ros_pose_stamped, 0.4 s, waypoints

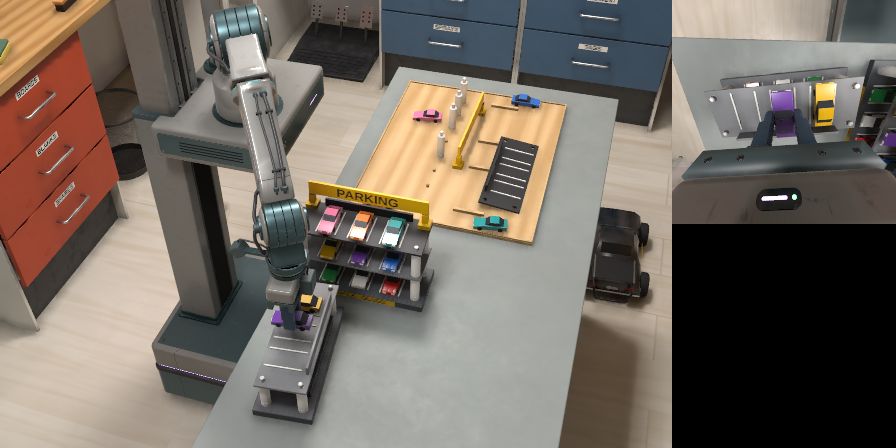R 378 -546 950, -1 0 -100, -10 100 0, 28. Base. Camera 800 -1412 2041, -26 69 -67, 95 32 -4
pose: {position: {x: 0.3780, y: -0.5462, z: 0.9497}, orientation: {x: 0.049, y: -0.999, z: 0.000, w: 0.005}}
gripper: {position: 0.0279}
base: {forward: 0.0000, left: 0.0000, turn_left: 0.000}

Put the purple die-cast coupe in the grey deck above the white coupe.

pose: {position: {x: 0.3786, y: -0.5445, z: 0.9272}, orientation: {x: 0.054, y: -0.999, z: -0.002, w: 0.000}}
gripper: {position: 0.0181}
base: {forward: 0.0000, left: -0.0001, turn_left: 0.000}
